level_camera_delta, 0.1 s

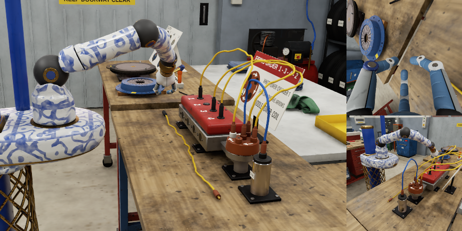R -33 493 1884, -8 72 69, 11 69 -71, 30, tips 0 -23 146, 20 11 147, -20 12 147. Base. Camera 1437, 1 31 95, 100 -2 0

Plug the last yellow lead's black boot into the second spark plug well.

R512530506503504503499t500500500i501500500m499501500 B500500500
